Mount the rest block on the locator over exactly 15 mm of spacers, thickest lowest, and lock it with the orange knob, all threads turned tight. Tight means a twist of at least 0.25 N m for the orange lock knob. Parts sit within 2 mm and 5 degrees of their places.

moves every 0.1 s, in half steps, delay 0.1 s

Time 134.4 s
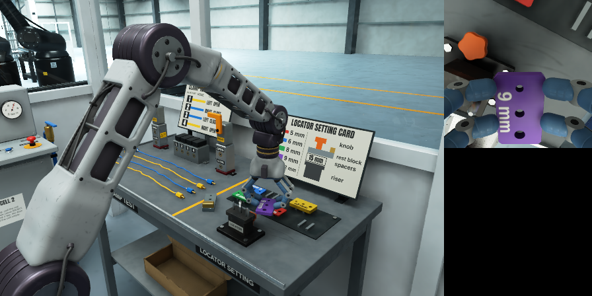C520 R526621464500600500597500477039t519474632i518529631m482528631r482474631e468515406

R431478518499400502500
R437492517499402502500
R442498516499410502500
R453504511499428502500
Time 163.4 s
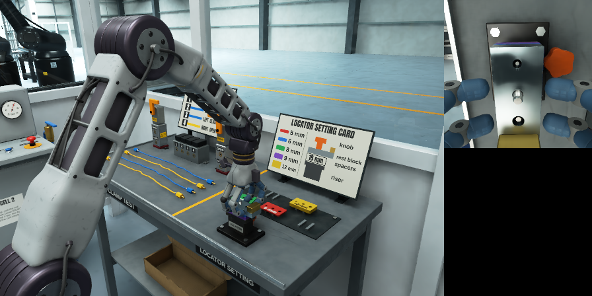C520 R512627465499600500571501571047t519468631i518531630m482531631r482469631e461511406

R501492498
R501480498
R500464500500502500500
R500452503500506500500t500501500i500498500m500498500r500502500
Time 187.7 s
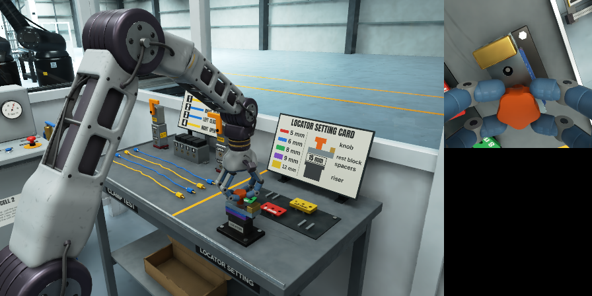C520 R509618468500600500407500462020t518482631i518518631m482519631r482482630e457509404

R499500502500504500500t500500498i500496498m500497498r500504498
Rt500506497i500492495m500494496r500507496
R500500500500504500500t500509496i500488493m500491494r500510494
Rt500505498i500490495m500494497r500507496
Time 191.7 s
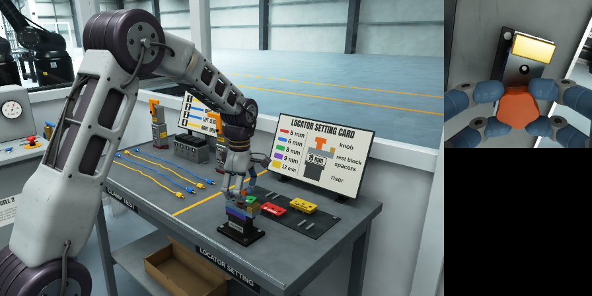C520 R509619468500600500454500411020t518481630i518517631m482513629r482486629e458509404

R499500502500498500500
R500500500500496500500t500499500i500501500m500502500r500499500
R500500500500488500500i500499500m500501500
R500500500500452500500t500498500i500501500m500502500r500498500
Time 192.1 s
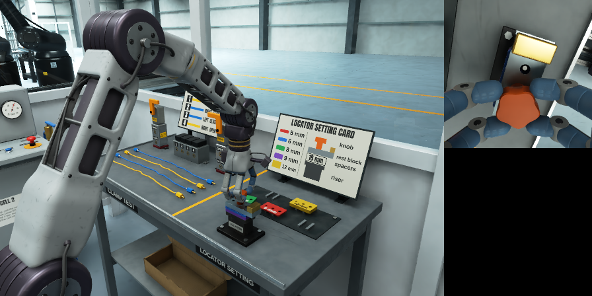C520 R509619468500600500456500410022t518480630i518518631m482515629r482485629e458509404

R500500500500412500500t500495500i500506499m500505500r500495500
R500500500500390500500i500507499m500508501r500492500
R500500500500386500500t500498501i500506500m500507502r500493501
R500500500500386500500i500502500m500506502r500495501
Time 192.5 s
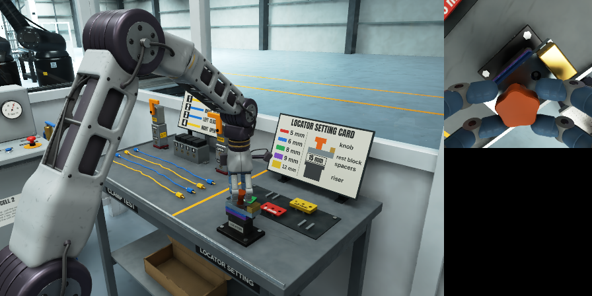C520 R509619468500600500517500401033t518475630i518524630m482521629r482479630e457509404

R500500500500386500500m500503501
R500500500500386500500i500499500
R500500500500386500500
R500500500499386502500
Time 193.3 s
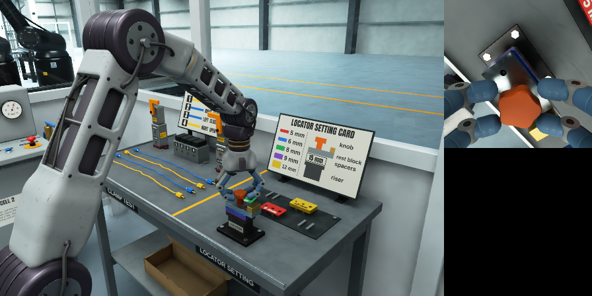C520 R509619468500600500597500525033t518476630i518525630m482524631r482476630e457509404

R500500500500384500500
R500500500500386500500
R500500500499386502500
R500500500499386502500
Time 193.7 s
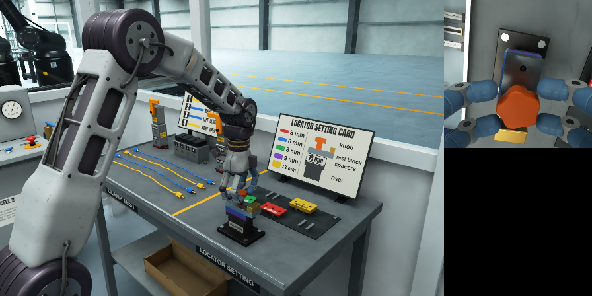C520 R509619468500600500546500589033t518476630i518525630m482524631r482476630e457509404

R500500500500386500500
R500500500500386500500
R500500500500386500500
R500500500500386500500
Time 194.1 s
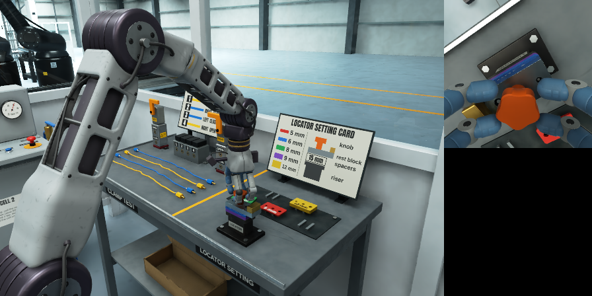C520 R509619468500600500466500594033t518476630i518525630m482524631r482476630e457509404

R500500500500386500500
R500500500499386502500
R500500500499386502500
R500500500500386500500
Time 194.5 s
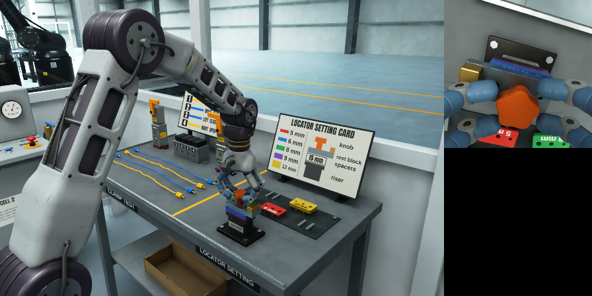C520 R509619468500600500412500548033t518476630i518525630m482524631r482476630e458509404

R500500500500386500500t500502500i500499500m500498500r500502500
R500500500500386500500t500505500i500495500m500495500r500505500
R500500500500392500500t500508500i500492500m500492500r500508500
R500500500500432500500t500503500i500495500m500495500r500505500
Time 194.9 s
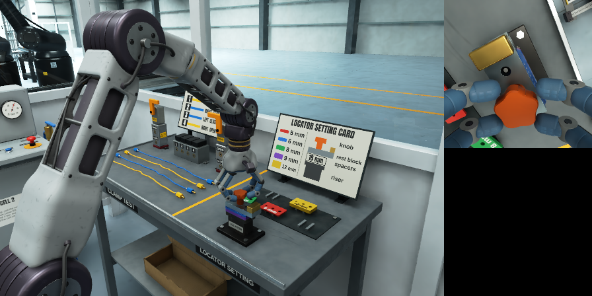C520 R509619468500600500409500458027t518479630i518522630m482521631r482479630e458509404

Rt500502500i500495500m500495500r500502500
Rt500501500i500496500m500496500r500499500
R500500500500502500500t500502500
Rt500503500m500500499
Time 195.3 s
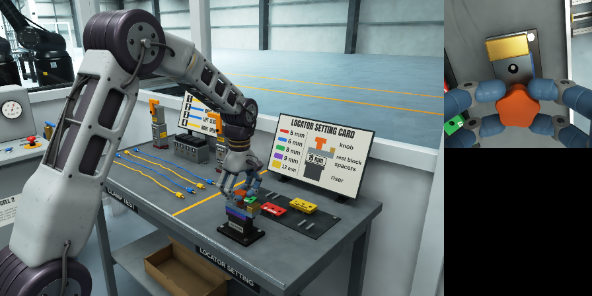C520 R509619468500600500419500441018t518482631i518516630m482516631r482480631e458509404

R500500500500504500500t500501499i500498499m500497498r500504498
Rt500503497i500493496m500492496r500509496
R500500500500510500500t500504497i500492496m500490496r500510496
R500500500501548498500
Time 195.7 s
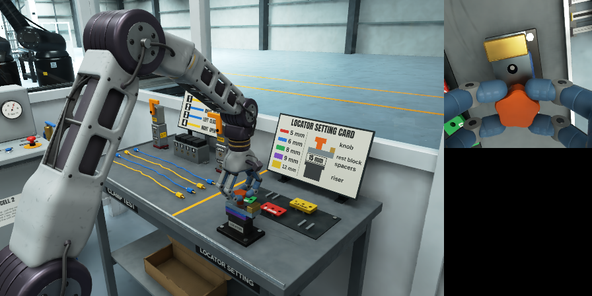C520 R509619468500600500418500443014t518484630i518514630m482516630r482481630e458509404

R500500500501588498500
R500500500500610500500
R500500500500614500500i500493496m500489495r500511495
R500500500500614500500t500505497i500491495m500488494r500513494
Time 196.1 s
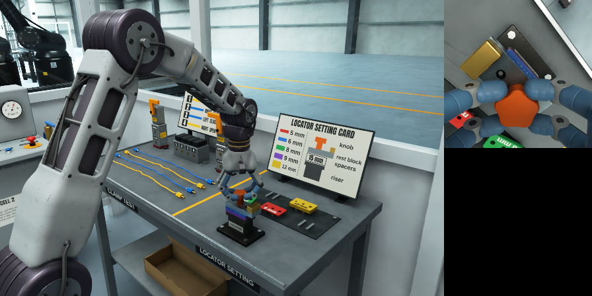C520 R509619468500600500400500502013t518484630i518513630m482516631r482481631e457509404

R500500500500614500500t500506497i500490494m500487493r500514493
R500500500500616500500
R501500498500616500500
R501500498500614500500
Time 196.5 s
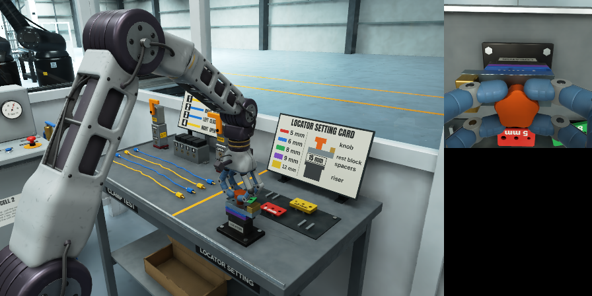C520 R509619468500600500434500575013t518484630i518513630m482516631r482481631e457509404

R500500497500614500500
R498500499500614500500
R498500499500614500500
R498500499500614500500
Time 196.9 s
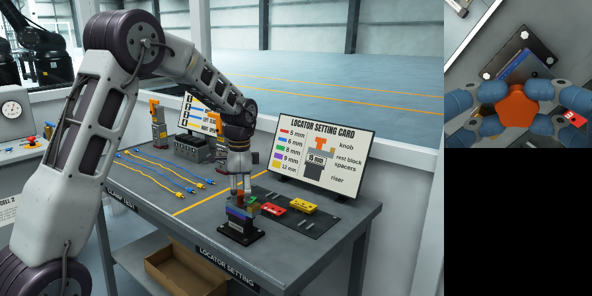C520 R509619468500600500501500600013t518484630i518513630m482516631r482481631e458509404

R498500499500614500500
R498500499500614500500
R498500499500616500500
R497500498500616500500
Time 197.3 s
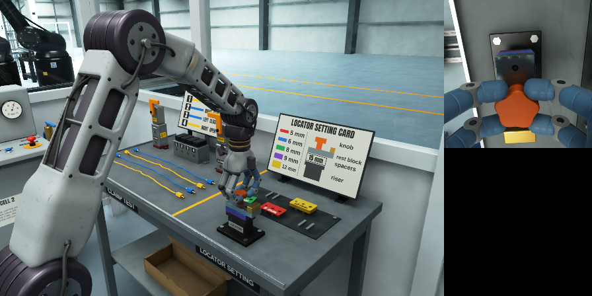C520 R509619468500600500581500559013t518484630i518513630m482516631r482481631e458509404

R497500498500614500500
R498500499500614500500
R497500500500614500500
R497500500500614500500
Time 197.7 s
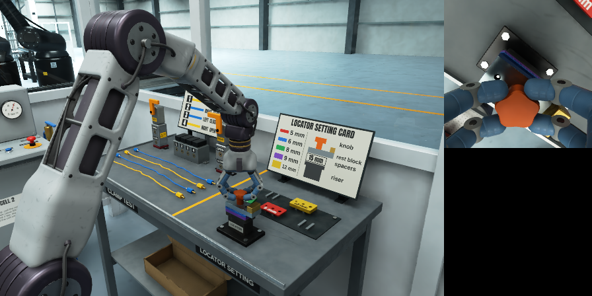C520 R509619468500600500598500480013t518485630i518513630m482516631r482481631e458509404

R497500500501614498500
R497500500501614498500
R497500500500614500500
R497500500500616500500
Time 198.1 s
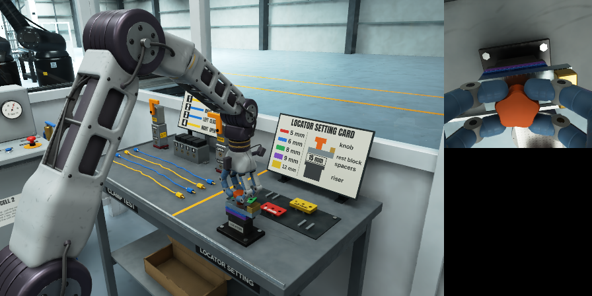C520 R509619468500600500552500415013t518485630i518513630m482516631r482481631e458509404

R497500500500616500500
R499500502500614500500
R499500502500606500500
R499500502500568500500
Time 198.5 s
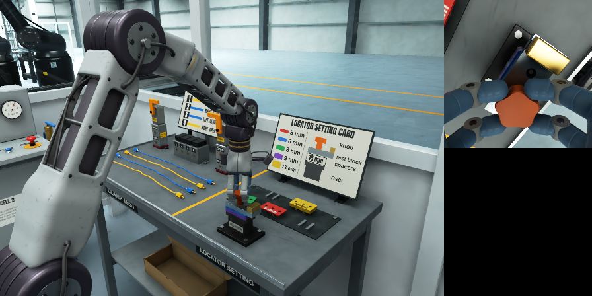C520 R509619468500600500473500404013t518485630i518513630m482516631r482481631e458509404

R499500502500528500500
hold
hold
R499500502500498500500t500503498i500493496m500489494r500511494
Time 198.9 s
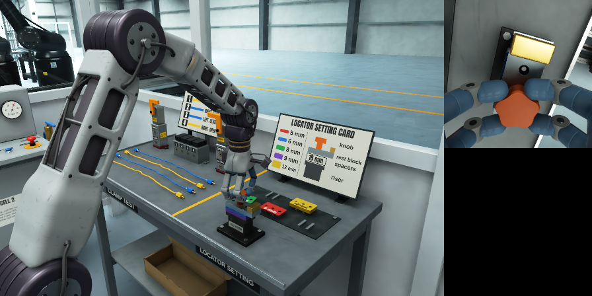C520 R509619468500600500453500412013t518485630i518513630m482516631r482481631e458509404

R499500502500496500500t500501500i500497499m500496499r500504499
Rt500499500i500501500m500501500r500500501
R499500502500496500500r500499500
Rt500499500i500501500
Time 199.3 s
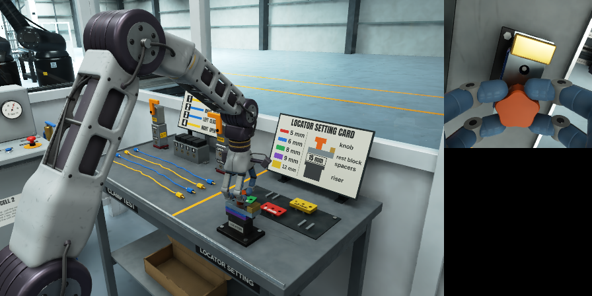C520 R509619468500600500454500411014t518484630i518514630m482517631r482481631e458509404

R500500500500490500500
R500500500500454500500t500498500i500501500m500501500r500498500
R500500500500414500500t500494500i500506500m500505500r500494500
R499500502500394500500t500491501i500511500m500507500r500492500
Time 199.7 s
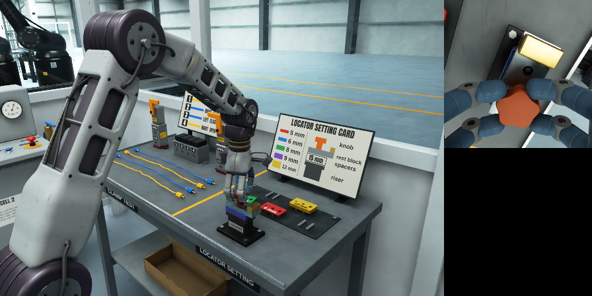C520 R509619468500600500475500403017t518482630i518516630m482518631r482479631e458509404

R499500502500390500500t500491501i500509500r500495500
R500500500500390500500t500495501r500499500
R501500498500390500500t501500500i500501500r500502500
R500500500500390500500t500502500
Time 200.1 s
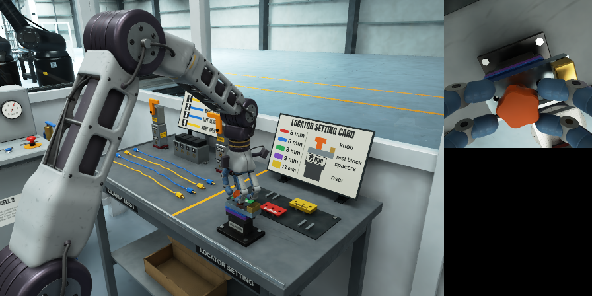C520 R509619468500600500552500414036t518473631i518525630m482524631r482473631e458509404

R500500500500390500500
R500500500500390500500t500501500
R500500500500390500500
R500500500500390500500
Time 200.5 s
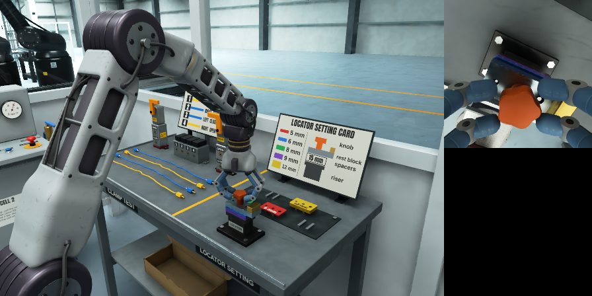C520 R509619468500600500597500477034t518475631i518525630m482524631r482475631e458509404

R500500500499390502500
R500500500499390502500
R500500500500390500500
R500500500500390500500
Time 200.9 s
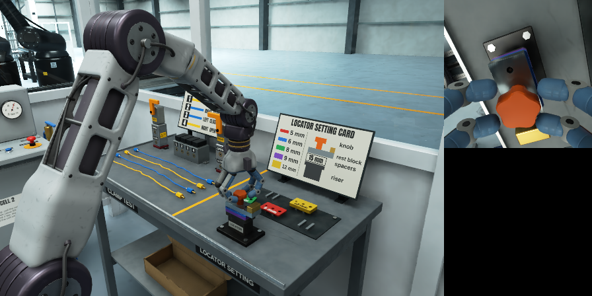C520 R509619468500600500584500554034t519475631i518525630m482524631r482475631e458509404

R500500500500390500500
R500500500499390502500
R500498500499390502500
R500500500500390500500
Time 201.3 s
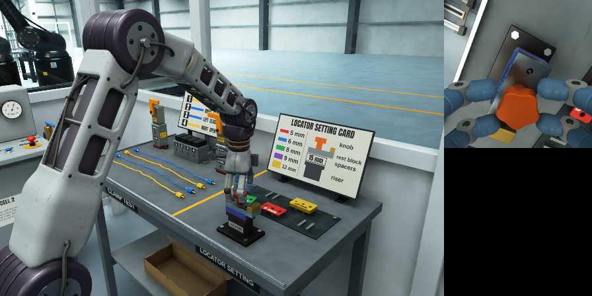C520 R509619468500600500520500598034t519475631i518525630m482524631r482475631e457509404

R500500500500390500500
R500500500500390500500
R500502500499390502500
R500500500499390502500
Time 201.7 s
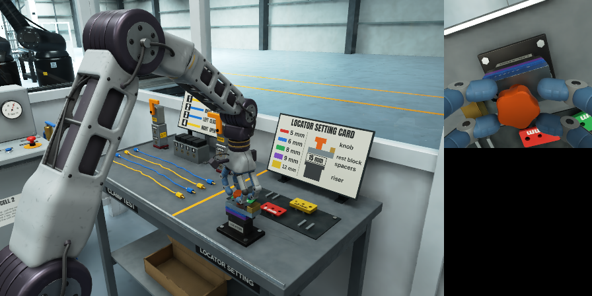C520 R509619468500600500444500583034t519475631i518525630m482524631r482475631e457509404

R500500500500390500500
R500500500500390500500
R500500500500390500500t500502500i500499501m500498500r500502500
R500500500500390500500t500505500i500495501m500494500r500506500
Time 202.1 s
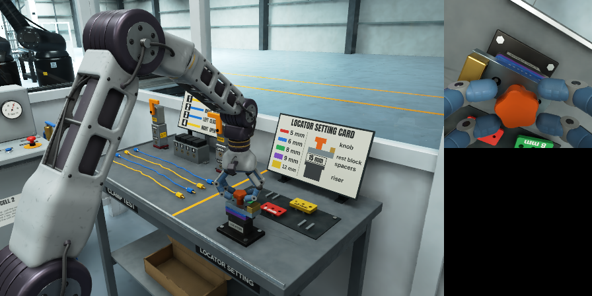C520 R509619468500600500401500517033t519475631i518525630m482524631r482475631e458509404

R500500500500398500500t500508500i500492500m500491500r500509500
R500500500500436500500t500510500i500489500r500510500
R500500500500476500500t500497500i500494500m500495500r500505500
R497500500500498500500i500498500m500495500r500505500
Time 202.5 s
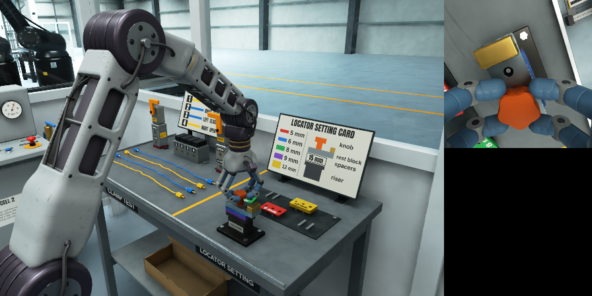C520 R509619468500600500408500460018t519483632i518517631m482516631r482484631e458509404

Rt500502497i500493496m500493496r500507496
R500500500500504500500t500510495i500486491m500487492r500514491
Ri500486491
hold
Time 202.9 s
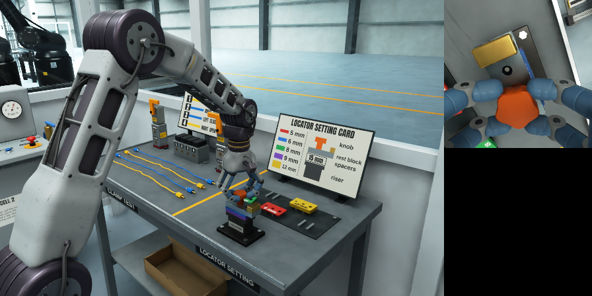C520 R509619468500600500408500461018t519480630i518515631m482513630r482487630e457509404

R500498500500510500500
R500498500500548500500t500510495i500485491m500487492r500513492
R500498500500588500500t500509496i500486492m500488493r500512493
R501498498500608500500t500508496r500511493
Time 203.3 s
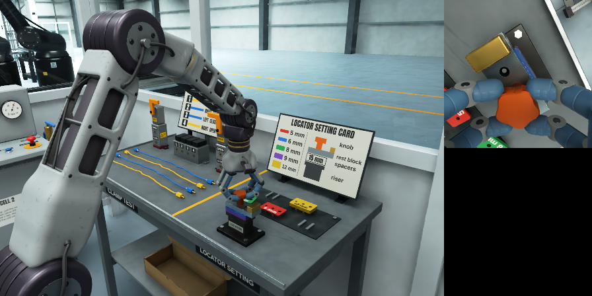C520 R509619468500600500401500483018t519481630i518515631m482512630r482487630e457509404

R500498497500614500500t499509495i500485490m500487492r500513492
R500498497500614500500t499511494i500483489m500485490r500515491
R500498497500614500500t500512493i500481487m500483488r500517489
R500498497500614500500m500483489
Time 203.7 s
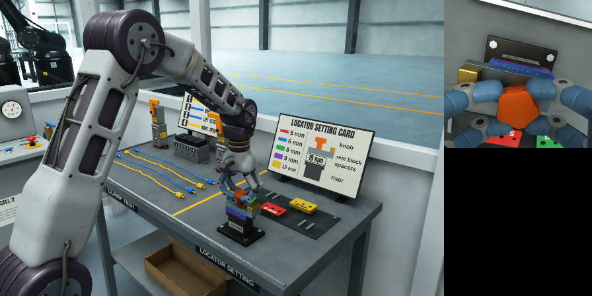C520 R509619468501600500420500560018t518480630i518515630m482513630r482488630e458509404

R498498499502614501500r500516490
R497498498502612501500i500481488
R497498498500612500500
R497498498499614502500
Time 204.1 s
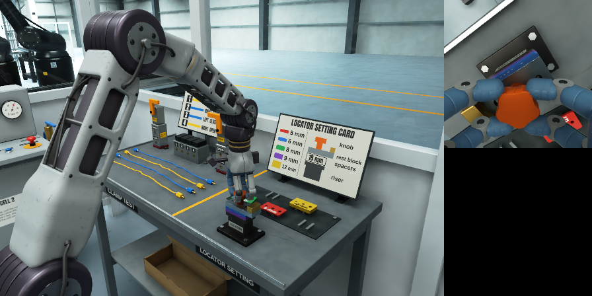C520 R510619468501600500489500599018t519481630i518515630m482512630r482488630e458509404

R497498498502614501500
R496498499502614501500
R496498499500614500500
R496498499500614500500
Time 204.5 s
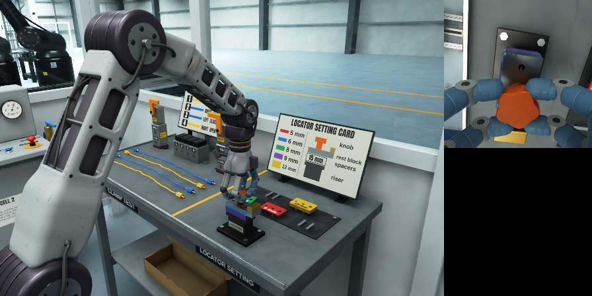C520 R510619468500600500565501576018t519481630i518515630m482512630r482488630e458509404

R497498500501614498500
R496498502501614498500
R496498502501612498500
R498498503501612498500
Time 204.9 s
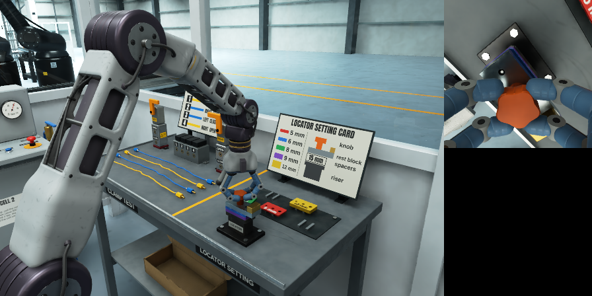C520 R509619467500600499600500504018t519481630i518515630m482512630r482489630e458509404

R498498503501614498500
R498496503501616498500
R499496504501608498500r500513492
R499496504501570498500i500484489r500513490
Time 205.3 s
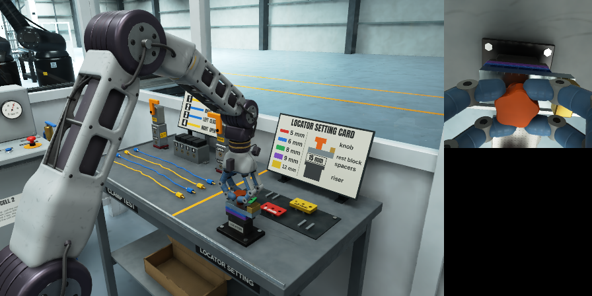C520 R509620467499600499572500430012t519484629i518511629m482511629r482492629e458509404

Rt499508496i500486491m500485490r500511492
hold
Rt499507496i500488492m500486491r500509493
Rt500507497i500489492m500487492r500508493
Rt500502499i500496497m500495496r500501498
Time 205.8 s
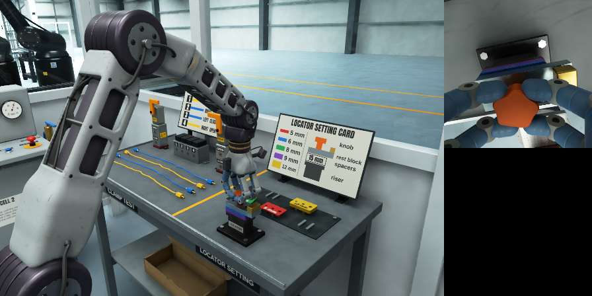C520 R509620467499600499557500418011t518483629i518511629m482512629r482493628e458509404

Rt500491503i500511502m500510502r500485503
R501494506501500498500t500483505i500522505m500521505r500474506
Rt500483505i500523505m500523505r500472506
Rt500489502m500515502r500475503
R499500502500498500500t500497500i500506500m500506500r500491500
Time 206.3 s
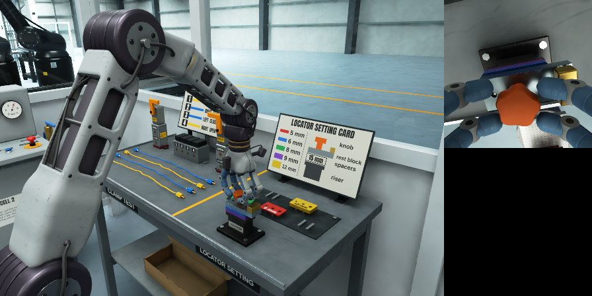C520 R509619468500600500557500418044t518468633i518529633m482529634r482472633e458509404

Ri500501500m500501500r500499500
R500498500500498500500t500499502i500501502m500501502r500502502
R500492500t500495507i500505507m500505507r500498507
R500480500t500495508i500506508m500506508r500495508
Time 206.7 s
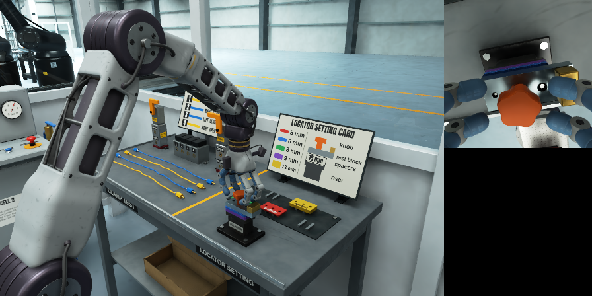C520 R509619468500600500557500418054t518465634i518535634m482535634r482464634e458509404

R500462500
R500444500
R500426500
R500416500
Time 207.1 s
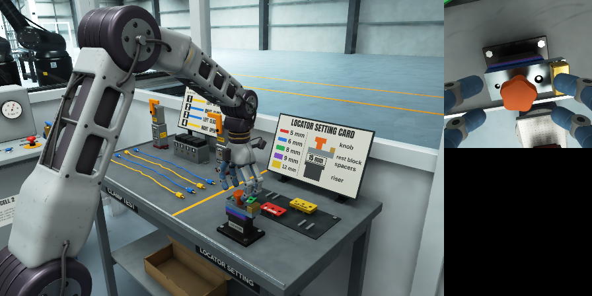C520 R509612468500600500558500418065t518460642i518541642m482541642r482458642e456507402

R500420500t500499500
R500434500
R500454500
R500472500
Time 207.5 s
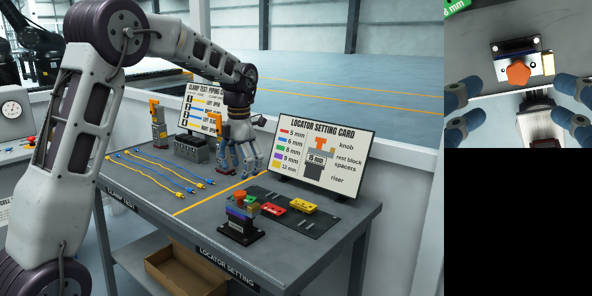C520 R509597468500600500558500418065t518460642i518541642m482541642r482459642e452504398

R500488500
R500496500
hold
hold
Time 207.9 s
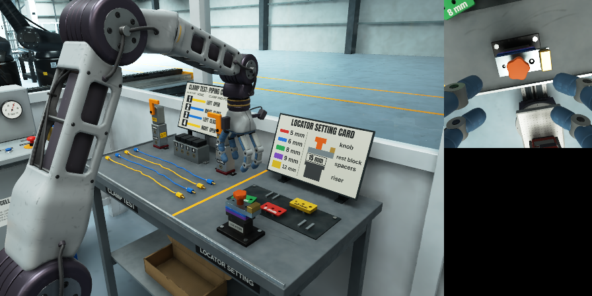C520 R509592468500600500558500418066t518459642i518541642m482541642r482459642e452504397

hold
hold
hold
R500502500
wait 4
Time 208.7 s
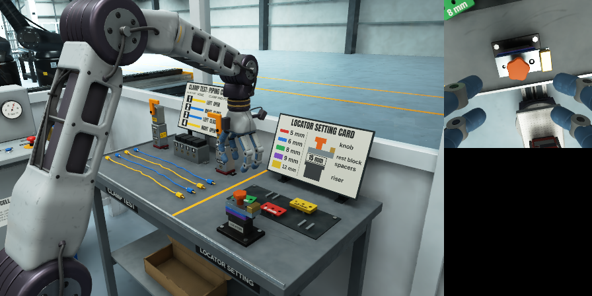C520 R509592468500600500558500418066t518459642i518541642m482541642r482459642e452504397

hold
hold
hold
hold
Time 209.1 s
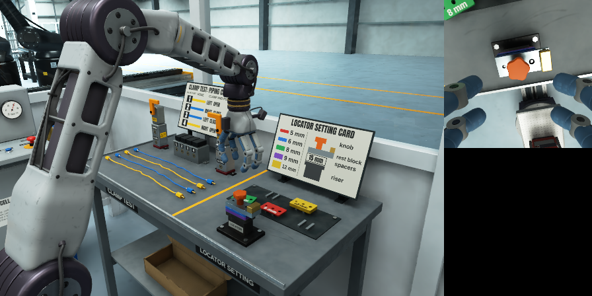C520 R509592468500600500558500418066t518459642i518541642m482541642r482459642e452504397

hold
hold
hold
hold
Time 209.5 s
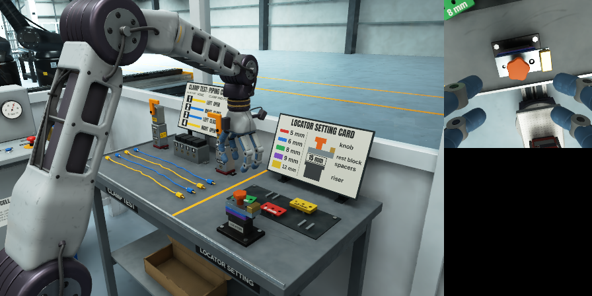C520 R509592468500600500558500418066t518459642i518541642m482541642r482459642e452504397

done
